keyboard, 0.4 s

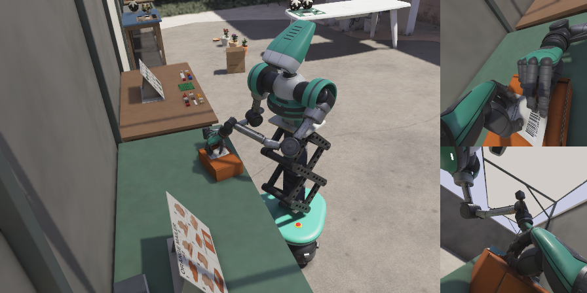R -73 1025 1656, 36 41 -84, 15 -91 -38, 0, tips 14 40 124, 23 54 125, 6 52 125, -10 43 56, -22 42 51. L -111 1030 1608, 0 100 -1, 96 0 -27, 33, tips 15 -23 124, 21 -71 125, 4 -71 125, -12 -72 122, -27 -74 109. Base. Camera 1122, -4 53 85, 100 8 0

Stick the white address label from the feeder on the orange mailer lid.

R> d1 thumb 1 1 0 middle 1 1 1 L> f12
